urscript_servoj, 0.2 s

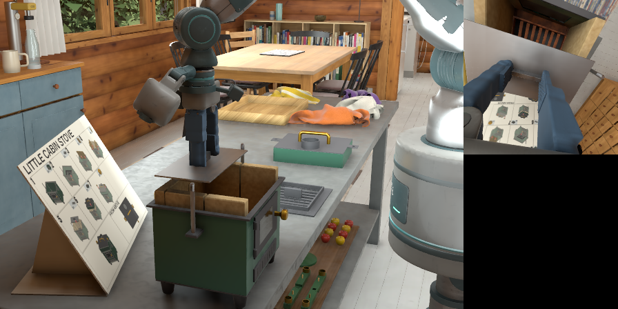R joints -21 39 88 1 53 38, 602 226 258, 0 1 -100, 29 96 1, 49. Torso joints 241. Base. Camera 479 1291 590, 5 -96 -29, -100 -5 0
servoj([-0.3727, 0.6808, 1.5347, 0.0118, 0.9195, 0.6621])
rq_move(115)
set_torso([0.241])
set_base([0.000, 0.000, 0.0000])

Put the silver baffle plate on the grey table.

servoj([-0.3767, 0.6801, 1.5302, 0.0004, 0.9276, 0.6731])
rq_move(143)
set_base([0.000, 0.000, -0.0001])
